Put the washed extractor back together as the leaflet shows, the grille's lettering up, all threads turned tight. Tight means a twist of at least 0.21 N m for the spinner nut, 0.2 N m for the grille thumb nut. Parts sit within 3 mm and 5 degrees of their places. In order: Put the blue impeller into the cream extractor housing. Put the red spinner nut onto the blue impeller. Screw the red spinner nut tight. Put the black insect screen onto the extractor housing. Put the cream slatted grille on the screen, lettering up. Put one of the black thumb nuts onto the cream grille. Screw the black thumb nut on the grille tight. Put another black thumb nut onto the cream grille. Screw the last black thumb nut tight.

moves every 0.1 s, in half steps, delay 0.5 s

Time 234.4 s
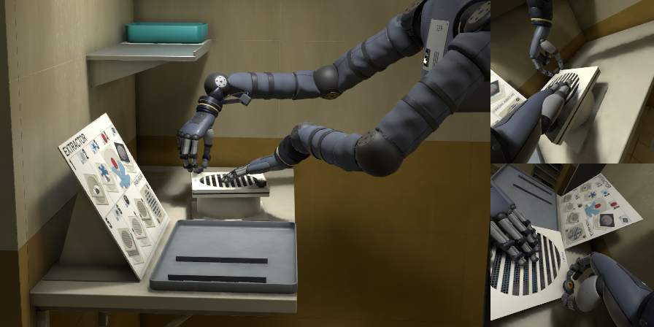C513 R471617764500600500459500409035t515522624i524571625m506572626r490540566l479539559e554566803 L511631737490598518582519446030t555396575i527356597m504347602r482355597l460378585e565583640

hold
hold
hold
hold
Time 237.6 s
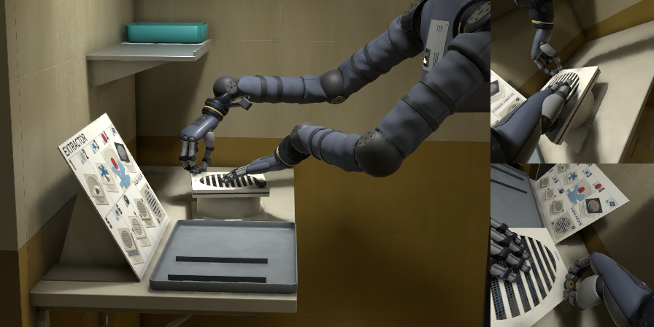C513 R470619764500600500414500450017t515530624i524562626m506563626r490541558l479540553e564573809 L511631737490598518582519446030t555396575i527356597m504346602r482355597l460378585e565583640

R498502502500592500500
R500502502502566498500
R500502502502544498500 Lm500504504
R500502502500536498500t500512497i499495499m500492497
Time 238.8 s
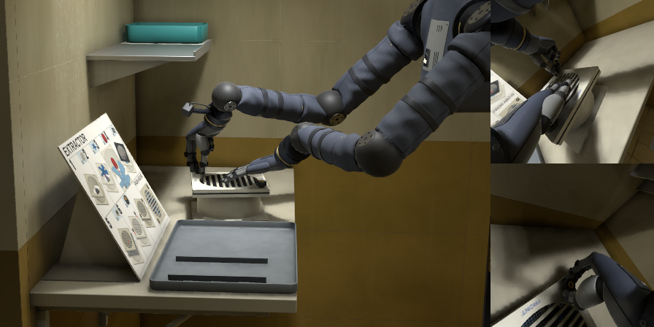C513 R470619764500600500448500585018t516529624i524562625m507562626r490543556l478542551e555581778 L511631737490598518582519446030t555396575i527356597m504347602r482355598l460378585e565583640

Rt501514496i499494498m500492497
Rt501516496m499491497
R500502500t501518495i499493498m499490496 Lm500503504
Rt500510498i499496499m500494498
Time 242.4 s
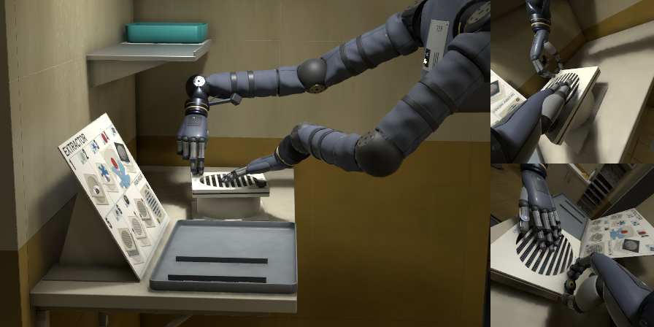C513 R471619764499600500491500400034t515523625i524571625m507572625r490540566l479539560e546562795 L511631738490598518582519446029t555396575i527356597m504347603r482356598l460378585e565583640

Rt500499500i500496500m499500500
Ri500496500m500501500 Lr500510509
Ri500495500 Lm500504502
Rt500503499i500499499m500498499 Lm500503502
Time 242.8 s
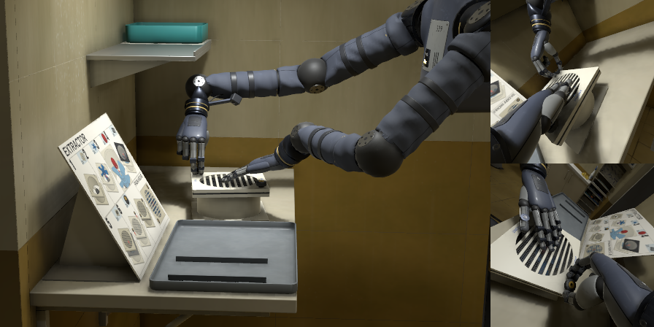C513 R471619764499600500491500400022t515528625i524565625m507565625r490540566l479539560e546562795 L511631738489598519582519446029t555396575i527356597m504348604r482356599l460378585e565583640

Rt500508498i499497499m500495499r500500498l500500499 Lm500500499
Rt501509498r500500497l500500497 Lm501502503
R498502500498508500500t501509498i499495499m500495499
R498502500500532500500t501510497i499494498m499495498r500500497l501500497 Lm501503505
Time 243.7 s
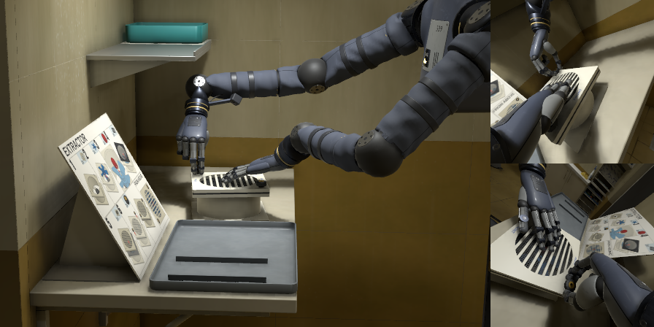C513 R471619764500600500486500401018t515529624i524561625m507563625r490540564l479539557e549564797 L511631737490598518582518446030t555396575i527356597m504347600r482355597l460378585e565583640

R498502502498590500500r500501497l500501498 Lr499510510
R498502500500592500500m500491496 Lm500504505r499511511
R498502502500594500500
R498502502500598500500r499501499l500501499
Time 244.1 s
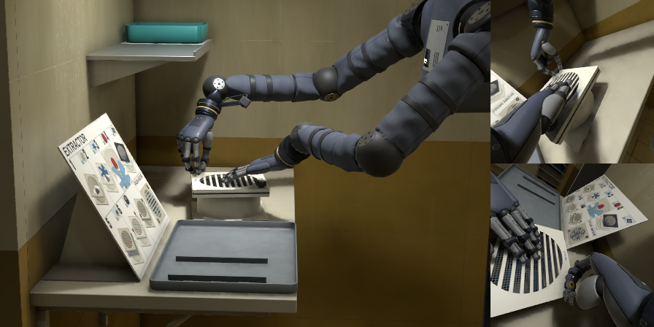C513 R471619764500600501434501425017t515530624i524561625m506563625r490540560l479540554e561570807 L511631737490598518582518446030t555396575i527356597m505346601r483354597l460378585e565583640

R500502502500604500500
R500502502502606498500 Lr499511510
R500500500502590498500r500501499
R500500500502562498500
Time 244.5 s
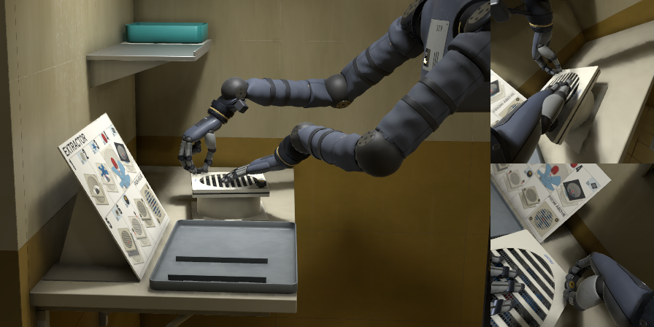C513 R470619764500600500402500482017t515530624i523561625m506563625r490541557l479541552e565577805 L511631737490598518582519446030t555396575i527356597m504346602r482355597l460378585e566583640

R500502500500542498500 Lm500503503
R500500500500536498500
R500500500500534498500
R500502500500534498500t501513496i499493498m499492497
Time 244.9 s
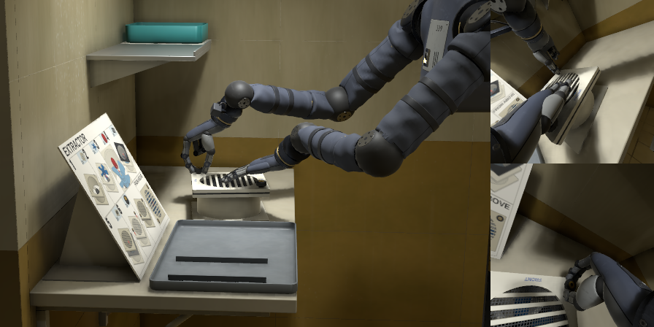C513 R470619764499600500415500553017t515530624i523561625m507563625r490542557l478542551e561583790 L511631737490598518582519446030t555396575i527356597m504347602r482355598l460378585e566583640

R502500500500534498500t501515496m499491497r500501500 Lm501504504r500511511
R502500500500534498500t501512497i499494498m499492497
R500502500500534498500t501514496i499492497
R500502500500534500500m500491496
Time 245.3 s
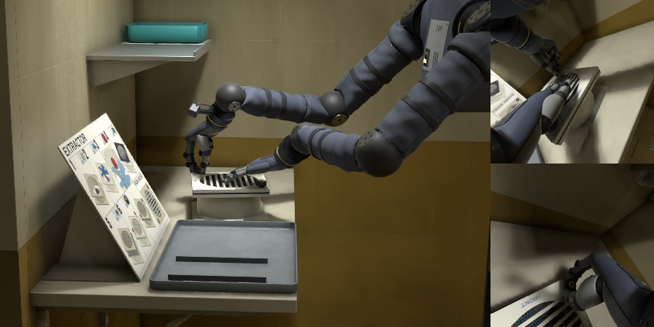C513 R470619764499600500437500578017t515530624i523561625m507563625r490542556l478542551e557582782 L511631738490598518582519446030t555396575i527356597m504347602r482355597l460378585e566583640

R500500498500534500500
R500502498500534498500i499493498
R500502500500540498500
R500500498500552500500
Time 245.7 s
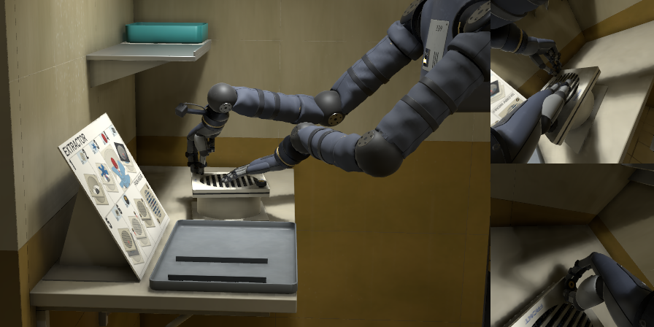C513 R470619764500600500459500591017t515530624i524561625m506563625r490543556l478542551e553581774 L511631737490598518582519446030t555396575i527356597m504347602r482355597l460378585e566583640

R500500498500546500500
hold
hold
R500502498498500498500
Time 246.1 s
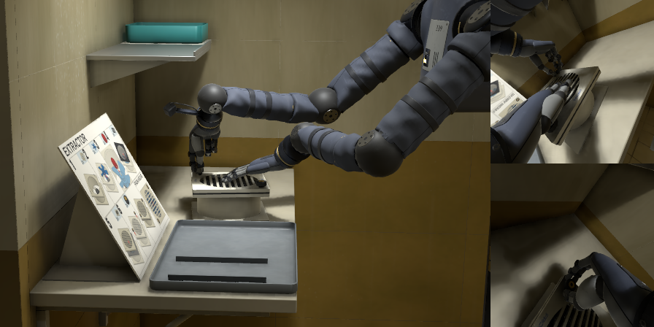C513 R470619764500600500483500599017t515530624i524561625m507563625r490543556l478542551e549577767 L511631737490598518582519446029t555396575i527356597m504347602r482355597l460378585e566583640

hold
hold
hold
R500500498500496500500t500507498i499496499m499495498
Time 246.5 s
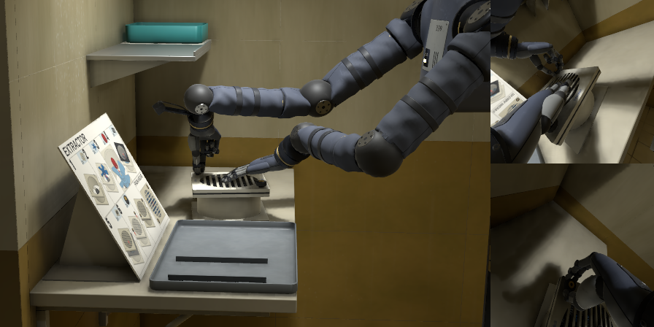C513 R470619764500600501508499600017t515530624i524561625m507563625r490543556l478542551e546573762 L511631737490598518582519446029t555396575i527356597m505347602r483355597l460378585e566583640

R500500498500490500500t499500500i500499500m500499500
R500498498500474500500t500498500i500501500m500501500e513518527
R498494500498456500500t500497500i500503500m500503500
R498494502498434500500t500496500i500503500m500504500 Lm500503505
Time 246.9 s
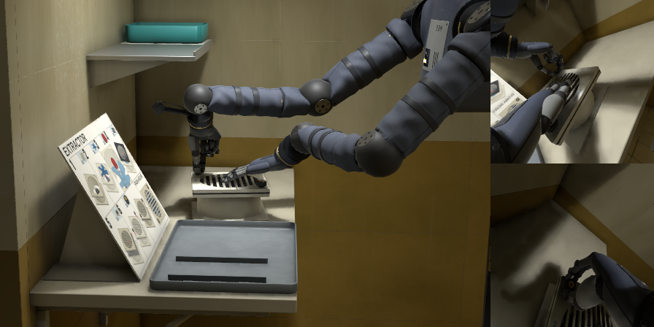C513 R470619764500600500509500600017t515530624i524561625m507563625r490543556l478542551e545572762 L511631737490598518582519446029t555396575i527356597m505347602r482355597l460378585e566583640

R500498502500418500500t500494500i500508500m500507500r500499502l500499501
R500502500500410500500t500496500i499507500m500505500r500500504l500498504
R498502500500408500500r500499504l500499503e543516588 Lm500503503
R498502502500408500500l501499505
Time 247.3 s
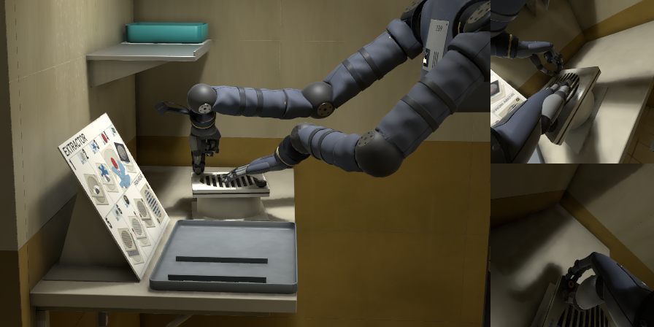C513 R470618764500600500491500600022t515528624i525563626m507565625r490543556l478542551e548576767 L511631737490598518582519446029t555396575i527356597m505347602r483355597l460378585e566583640

R500502502498408500500r500497504l501499504 Lm500503504
R500500502498408500500r500498504l501499504 Lm500503503
R497500504498408500500r500499504l500500502
R497500504498408500500r500500502l500500502 Lm500504504
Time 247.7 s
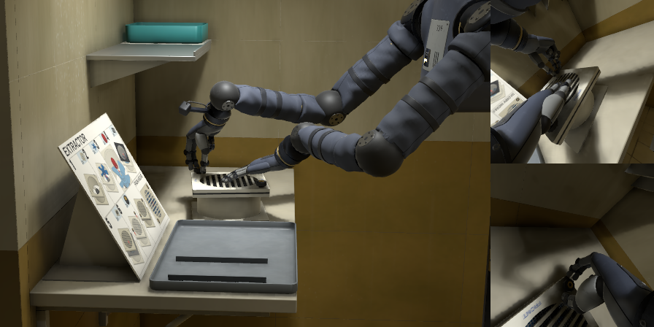C513 R470618764500600501433499574033t515523624i524571626m507571625r490543560l478540554e558582784 L511631737490598518582519446030t555396575i527356597m504346602r482355597l460378585e566583640

R497500504498408500500r500500502 Lm500503504r499511511
R496500501498408500500
R495500503498408500500 Lm500503503
R495500503498410500500 Lm500503502
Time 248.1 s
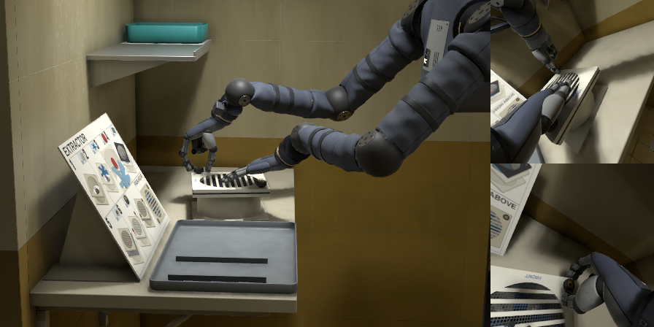C513 R471618764500600501403500524034t515522624i524571626m507571625r490540564l479539558e563581797 L511631737490598518582519446030t555396575i527356597m504346602r482355597l460378585e566583640

R495500503496412499500
R496500501496412499500 Lm500503503
R496502501498412500500 Lm501504504
R496506499500422500500 Lm501505505
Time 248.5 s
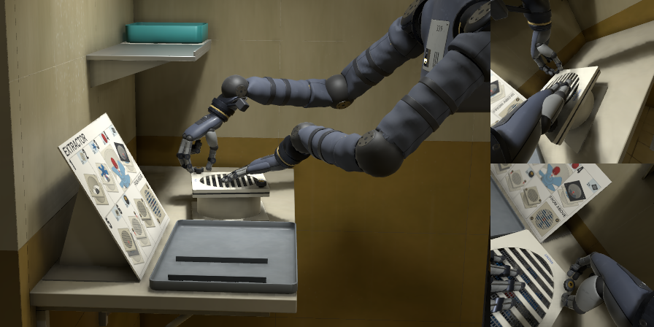C513 R471618764500600501414501449034t515522624i524571626m507571625r490540566l479539560e563573808 L511631737490598518582519446030t555396575i527356597m504346602r482355597l460378585e566583640

R498508500500436500500 Lm501504505
R500506500500462500500 Lm501505505
hold
Lm500504504r500511510
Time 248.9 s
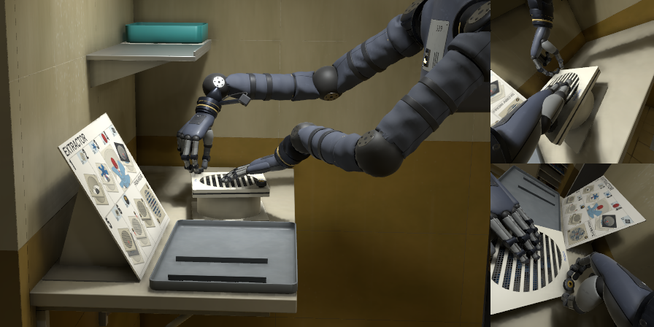C513 R471618765500600500462500407034t515522624i524571626m507571625r490540566l479539560e553567802 L511631738490598518582519446030t555396575i527356597m504347601r482355597l460378585e565583640

Lm500505505
Rt500503500i500496500m500496500 Lm501505506
Rt500505500i500494500m500495500
Rm500495500 Lr500511511
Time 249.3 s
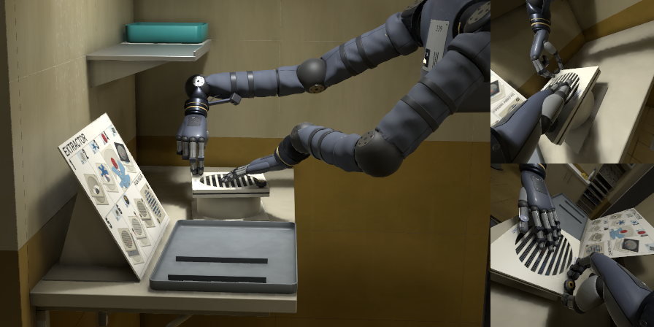C513 R471619764500600500492500400034t515522624i524571626m507571625r490540566l479539560e546562794 L511631737490598518582519446029t555396575i527356597m504347602r482355597l460378585e565583640

Rt500504500i500494500m500495500 Lm500503504
Rt500504500i500494500m500495500
Ri500494500m500495500
R498502502t500501500i500499499m500500499 Lm500503503
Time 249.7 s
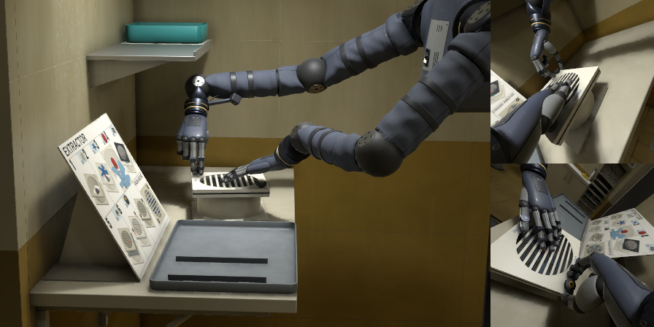C513 R471619765500600500492500400028t515525624i524568626m507568625r490540566l479539560e546562794 L511631737490598518582519446029t555396575i527356597m505347602r482356597l460378585e565583640

Rt500505498i499497498m499497498l500500499 Lm500502503
Rt501512496i499494497m499494497r500500497l500500497
Rt501517495i498491498m499491497l501500497 Lm500503503
R498500502500502500500t501515496m500491497r500500497
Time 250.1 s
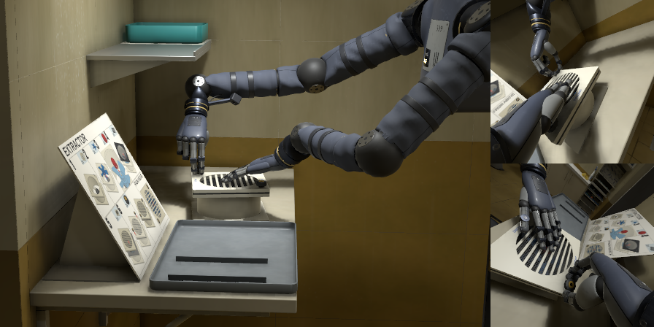C513 R471619764500600500491500400020t515528625i524562626m507564626r490540566l479539560e546562794 L511631737490598518582519446030t555396575i527356597m504347602r483355597l460378585e565583640

R498500502500522500500r500500497l501501497
R498502502500548500500i499491497r500500497 Lm500504504
R498502502500574500500 Lr499511511
R498502502500590500500r500500497l500500498
R498502502500594502500
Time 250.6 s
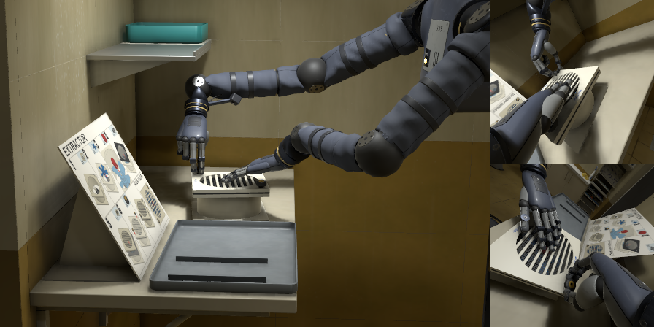C513 R471619765500600500491500400017t516530624i524562625m506564625r490540563l479539557e546562794 L511631737490598518582519446030t555396575i527356597m504346602r482355597l460378585e565583640

R497502504500594502500
R498502502500592500500r500501498l500501498e535528509
R498502502500590500500
R498502502500592500500
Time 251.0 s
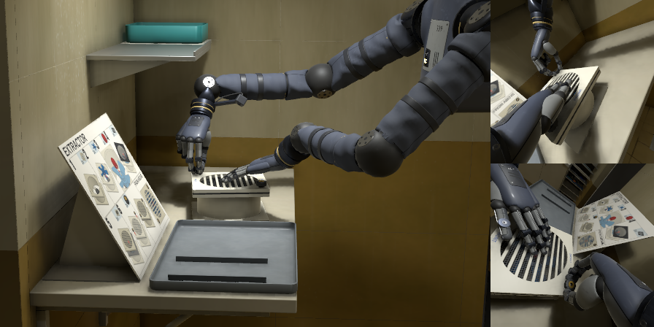C513 R471619764500600500453501412017t515530624i524561625m507563625r490540560l479540554e557569805 L511631737490598518582519446030t555396575i527356597m504347602r482355597l460378585e565583640

R498502502500598500500r499501499l500501499
R498502502500602500500
R498502502502604500500
R497502504502604500500r500502499
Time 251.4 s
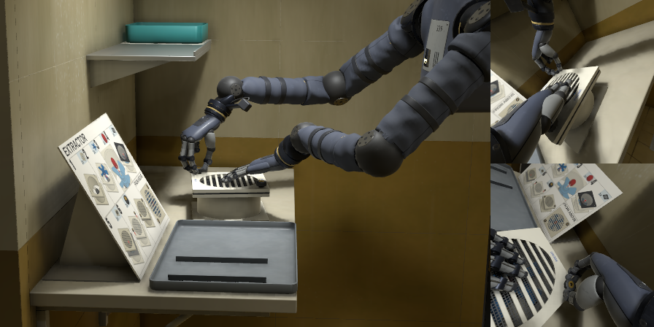C513 R471619764500600500411500454017t516530624i524561625m507563625r490540558l479540553e564573808 L511631737490598518582519446030t555396575i527356597m504347602r482355597l460378585e565583640

R497502504502604500500
R500502502500604498500 Lm500503504
R500502502500604498500e445472407
R500502502502598498500
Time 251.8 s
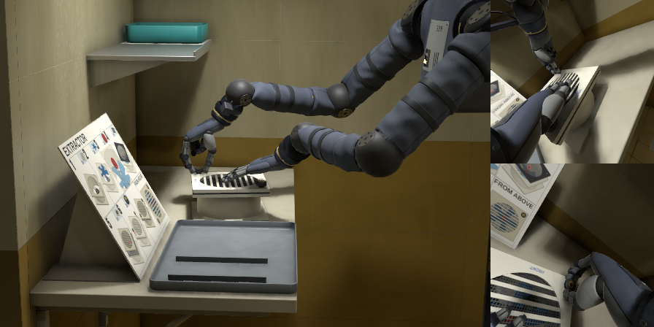C513 R471619764500600499405500532017t515530624i524561625m507563625r490541557l478542551e563582795 L511631737490598518582519446030t555396575i527356597m504347602r482355597l460378585e565583640

R500502502502582498500 Lm500503503
R500502500500560498500
R500502500500532500500 Lr500512511
hold
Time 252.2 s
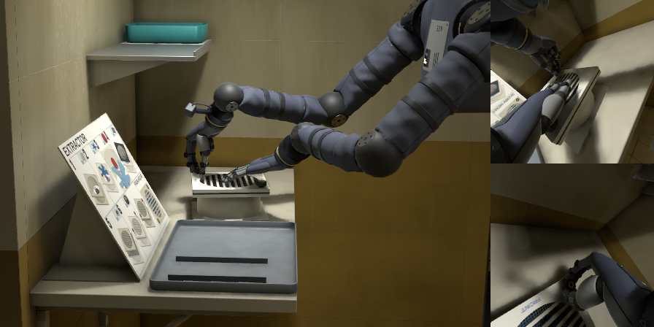C513 R470619765500600499455501589017t516530624i524561625m507563625r490543556l478542551e553581775 L511631737490598518582519446030t555396575i527356597m504346602r482355597l460378585e565583640

hold
R500502500500494500500t501514496i498494498m499493497
R500500500500488500500t500507498i499497499m500497499
R500498502500474498500t500499500i500501500m500501500
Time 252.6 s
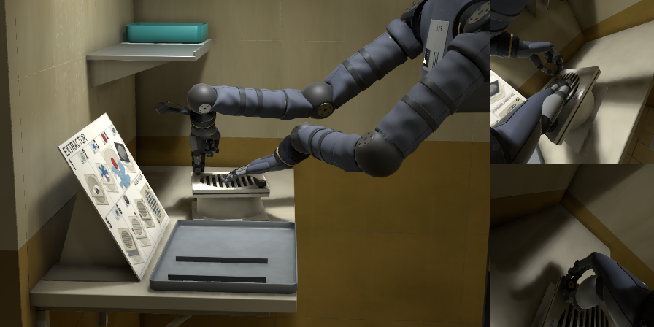C513 R470619765500600500507500600017t516530624i524561625m507563625r490543556l478542551e546573763 L511631737490598518582519446030t555396575i527356597m504347602r482355597l460378585e565583640

R500494502500458498500t500498500i500501500m500502500
R500494502498434500500t499497500i500502500m500503500 Lr499511510
R500496502498416500500t499497500i500503500m500504500e547538581
R500500500500408500500t499494500i500509500m500507500r500499502l500499501
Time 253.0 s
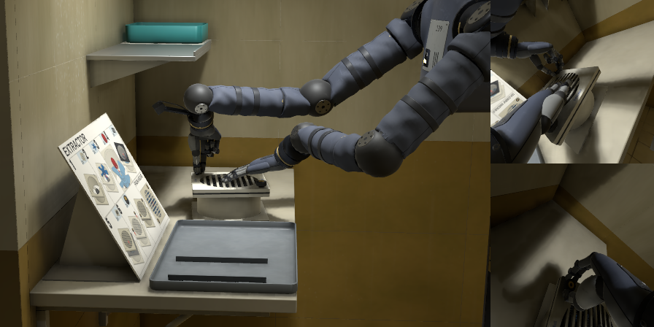C513 R470619765500600500507500600017t516530624i524561625m506563625r490543556l478542551e546574763 L511631737490598518582519446030t555396575i527356597m505347602r482355598l460378585e565583640

R498502500500406502500t499495500i500507500r500498506l501498505 Lr500512511
R498502498498404500500t499498500r500499504l500499504 Lr500512512
R498500498498404500500m500501500r500497504l500499503e540494587
R500502500498406500500r500498504l500500502
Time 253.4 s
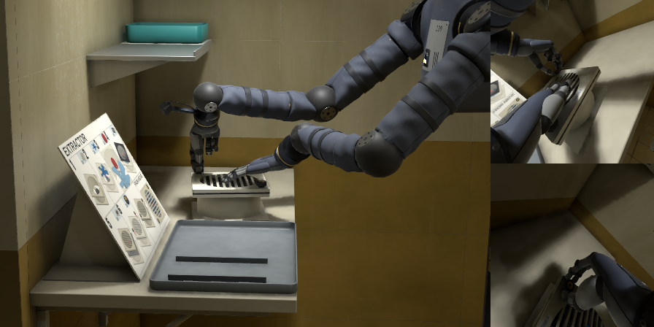C513 R471618765501600500471500596023t516526624i524563625m506565625r490543556l478542551e553580775 L511631737490598518582519446030t555396575i527356597m505347602r482355597l460378585e565583640

R500502500498406502500 Lr500511511
R498500498498406502500
R498498500498406502500r500500502l500500502
R498500500498406502500
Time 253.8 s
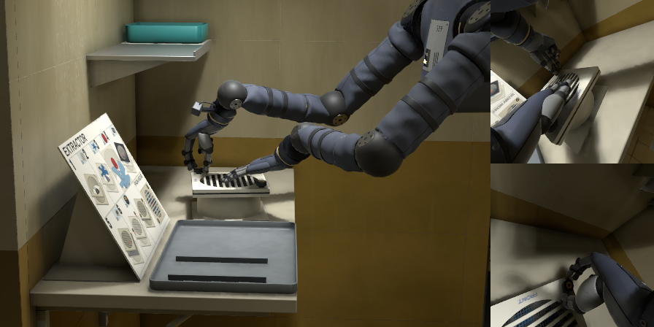C513 R471618765501600501417500556034t515522624i524571625m506571625r490541560l478540555e562582792 L511631737490598518582519446030t555396575i527356597m504347602r482355597l460378585e565583640

R498500500498406502500r500501501
R498500500498406500500r500501501l501500501
R498500502498406500500
R496500499498406502500
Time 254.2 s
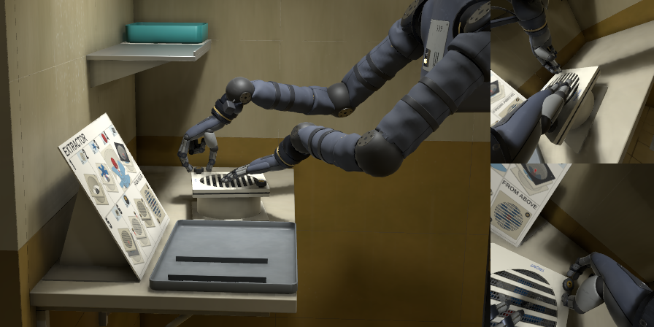C513 R471618765501600501400501491034t515522624i524571625m506571625r490539564l478540557e565577806 L511631737490598518582519446030t555396575i527356597m504347602r482355597l460378585e565583640

R496502499498410502500l500499501
R498506498498422500500
R498508498500440500500
R498506500500466500500
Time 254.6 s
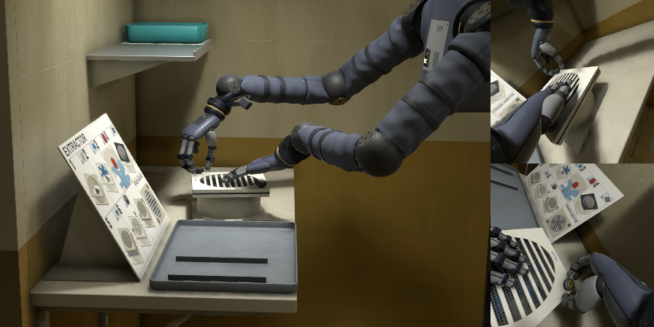C513 R471618765501600501429501430034t515522624i524571625m506571625r490540566l479540558e560570807 L511631737490598518582519446030t555396575i527356597m504347602r482355597l460378585e565583640

R498502502500488500500
hold
R500502502 Lm500503504
hold
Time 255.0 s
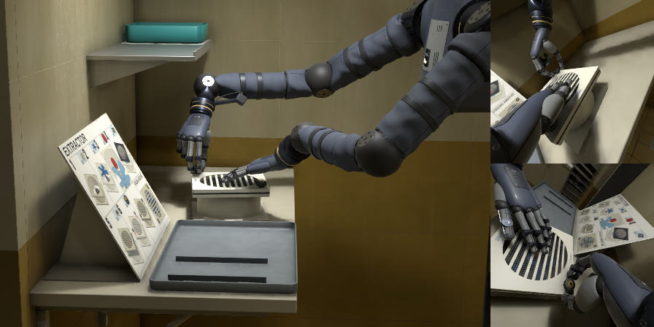C513 R471619765500600500482500402034t515522624i524571625m506571625r490540566l479539559e548563796 L511631737490598518582519446030t555396575i527356597m504347602r482355597l460378585e565583640

hold
Rt500504500i500495500m500496500 Lm500502502r500512511
Rt500505500m500495500
Rt500505500i500495500m500495500
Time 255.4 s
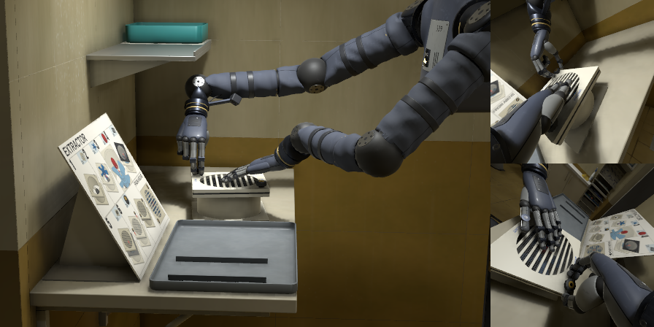C513 R471619765500600500492500400034t515522624i524571625m506571625r490540566l479539559e546562794 L511631737490598518582519446030t555396575i527356597m504347602r482355597l460378585e565583640

Rt500504500i500494500m500495500 Lm500503503
Rt500504500i500495500m500495500
Rt500504500i500494500m500495500
Rt500499500i500499500m500499500
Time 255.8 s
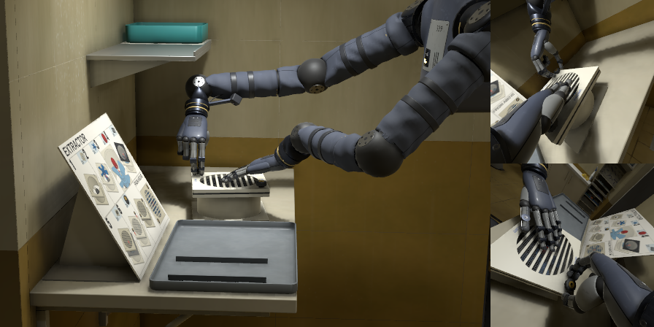C513 R471619765500600500492500400028t515525624i524567626m506568625r490540566l479539559e546562794 L511631737490598518582519446030t555396575i527356597m504346602r482355597l460378585e565583640

Rt500506498i499496498m500497498r500500499l500500499
Rt501513496i498494498m500494497r500500497l501500498 Lr499511512
Rt502518494i498492497m499491496l501500497
R498500502500504500500t501516496r500500497
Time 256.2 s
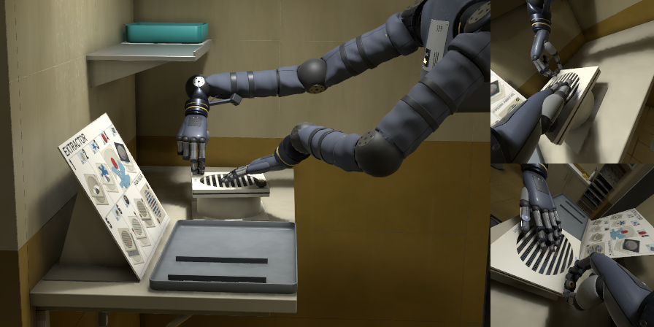C513 R471619765500600500492500400019t515529625i524562626m506564626r490540566l479539559e546562794 L511631737490598518582519446030t555396575i527356597m504347602r483355597l460378585e565583640

R498500502500526500500t501516495i499491497r500500497l501500497 Lr500514513
R498500502500552500500m500491497r500500497 Lr500515514
R498502502500574500500r500500497l500501498 Lr500515513
R498502502500590500500r500500497l500500498 Lm500503503r500513511
R498502502500594500500 Lr499512511
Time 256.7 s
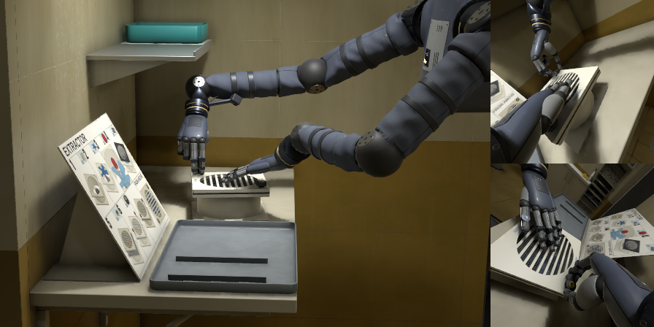C513 R471619765500600500491500400017t515531624i524561625m506564625r490540563l479539557e547563795 L511631737490598518582519446030t555396575i527356597m504347602r482355598l460378585e565583640

R498502502500592502500r500501497l500501498e546528524 Lr499511510
R498502502500592500500
R498502502500592500500 Lr499511510
R498502502500592500500
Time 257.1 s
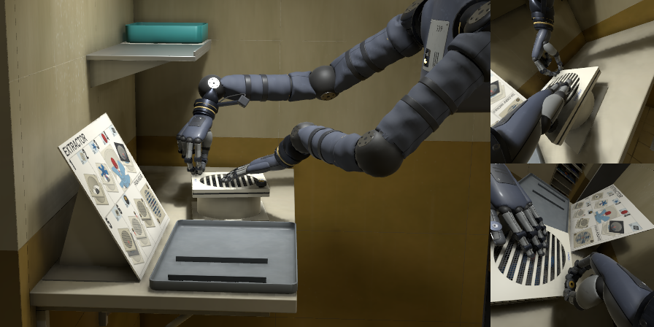C513 R471619765500600500444501417017t515531624i524561625m506564625r491540560l479540554e558569805 L511631737490598518582519446029t555396575i527356597m504347602r483356598l460378585e565583640

R498502502500598500500r499501499l500501499 Lm500503504
R498502502500602500500
R498502502502604500500 Lr500511511
R500502502502604498500r500502499
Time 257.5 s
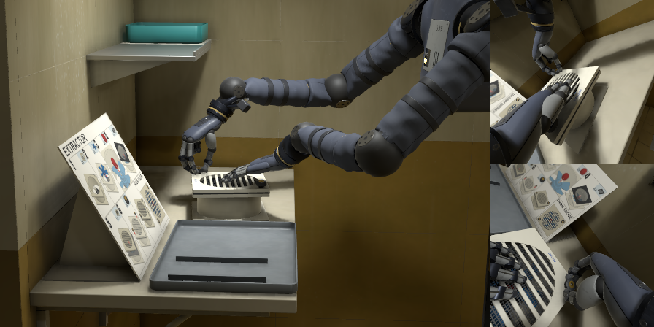C513 R471619764500600500404500471017t515531624i524561625m506564625r491541557l479540552e565575807 L511631737490598518582519446030t555396575i527356597m504347602r482355597l460378585e565583640

R500502502500604498500
R500502502500604500500 Lm499503503r499511511
R500502502502604498500
R500502502502596498500e444458415
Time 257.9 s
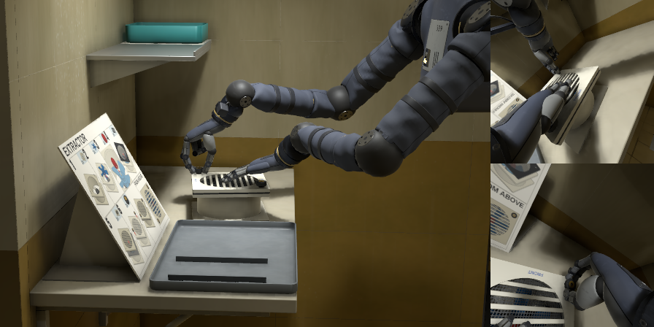C513 R471619764500600500409500542017t515531624i524561625m506564625r490541556l478541551e563582794 L511631737490598518582519446030t555396575i527356597m504347602r482355597l460378585e565583640

R500502500500580498500
R502500500500558498500
R502500500500530498500
hold
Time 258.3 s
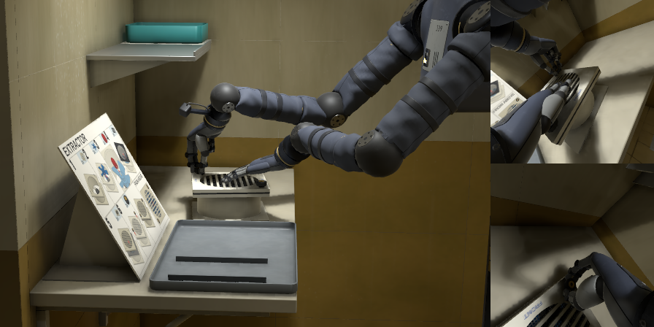C513 R471619765499600499465500594017t516531624i524561625m506563625r490543556l478541551e554581773 L511631737490598518582519446030t555396575i527356597m504347602r482355597l460378585e565583640

hold
R500500500500500500500
hold
hold
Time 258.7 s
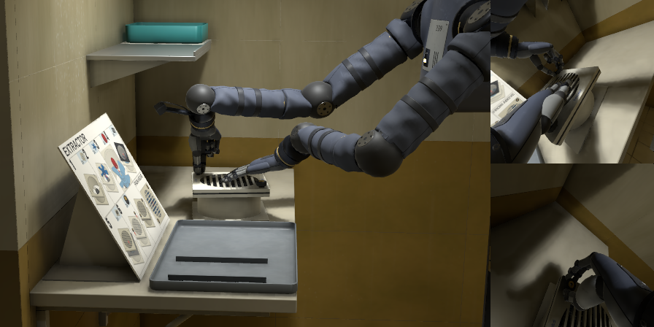C513 R471619765500600500508500600017t516531624i524561625m506563625r490543556l478541551e546573763 L511631738490598518582519446030t555396575i527356597m504347602r482355597l460378585e566583640

hold
Rt499515496i498492498
R500500500498494500500t500507498i499496499m500496498
R500500500498488500500t500499500i500500499m500501500
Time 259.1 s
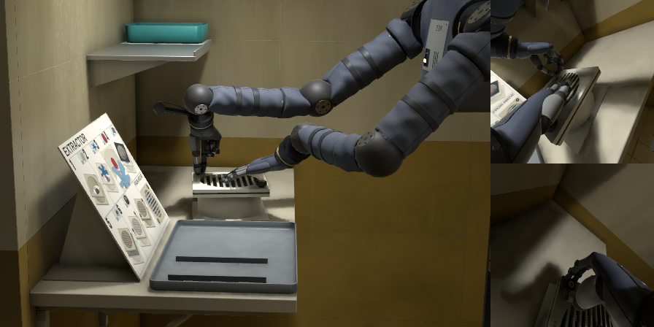C513 R471619765500600501510499600017t516531624i524561625m506563625r490543556l478541551e546573762 L511631738490598518582519446030t555396575i527356597m504347602r482355597l460378585e566583640

R500498500498472500500t500498500i500502500m500502500
R498494500500456500500t500497500i500503500m500503500
R498494500500434500500t499497500i500503500m500504500
R498498500498416500500t499494500i500508500m500506500r500498502l500499501
R498502502498408500500t499496500r500499504l500499503
R498502502500408500500t499497500i499505500r500497505l501497504e545518589
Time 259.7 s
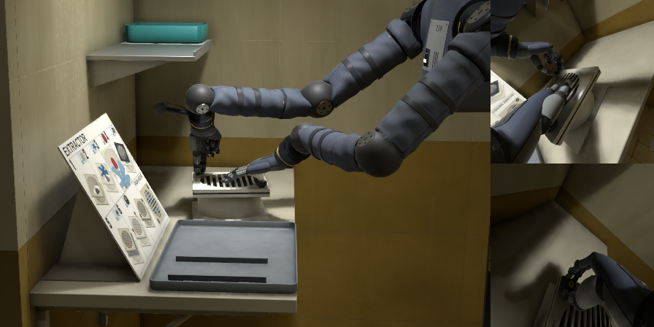C513 R471619765500600500500500600020t517529624i525563625m506565626r490543556l478541551e547575764 L511631738490598518582519446030t555396575i527356597m504347602r482355597l460378585e566583640

R498502500500408500500r500499506l501499505
R498502500498408500500
R498500500498408500500r500500504l500500503
R498500502498408502500
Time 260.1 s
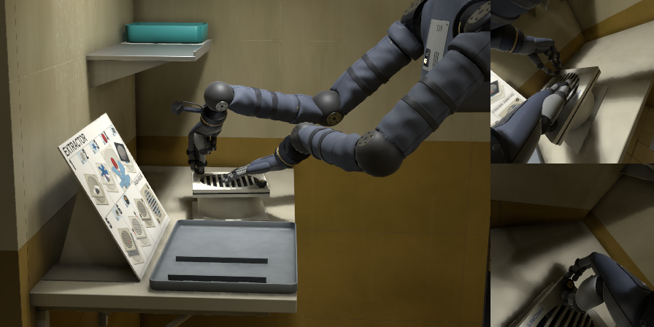C513 R471618765500600500447500585032t516524624i525570625m506571625r490542558l478541552e556583778 L511631738490598518582519446030t555396575i527356597m504347602r482355597l460378585e565583640

R496500501498408502500r500500502l500500502
R496502501498408500500
R496500501498408500500r500500501
R496500501496408499500
